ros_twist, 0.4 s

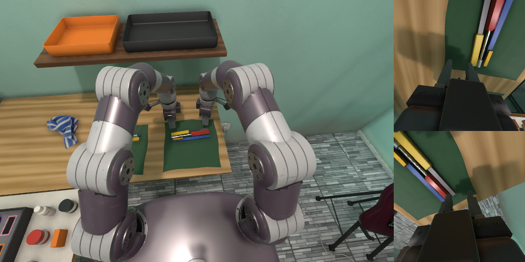R 504 -101 819, 0 0 -100, 94 -34 0, 37. L 506 60 813, -1 0 -100, -100 0 1, 35. Base. Head -6 56. Camera 13 -7 1461, 55 -5 -83, -10 -100 0

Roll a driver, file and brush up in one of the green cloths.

right_twist: {linear: {x: 0.021, y: 0.011, z: -0.027}, angular: {x: 0.01, y: -0.01, z: 0.44}}
right_gripper: {position: 0.037}
left_twist: {linear: {x: 0.012, y: -0.011, z: -0.020}, angular: {x: 0.00, y: 0.00, z: 0.00}}
left_gripper: {position: 0.035}
cmd_vel: {linear: {x: 0.000, y: 0.000}, angular: {z: 0.000}}
head: {pan: 0.00, tilt: 0.00}
